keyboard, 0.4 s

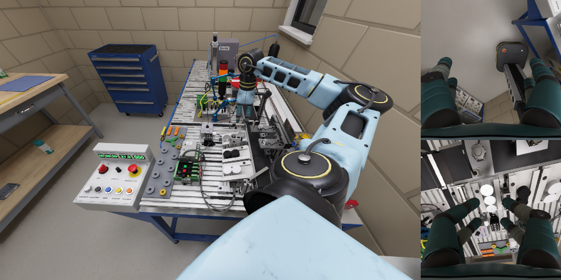R 143 371 502, 5 100 -1, -23 0 -97, 32, tips 19 -24 131, 19 24 131, -19 24 131, -19 -24 131. L -444 266 -68, 0 100 0, 70 0 72, 112, tips 19 66 131, 19 -66 131, -19 -66 131, -19 66 131. Base. Head -46 46. Camera 570, 0 72 70, 100 0 0

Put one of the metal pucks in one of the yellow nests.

R> a58 f45 w10 k1 q3 l13 x1
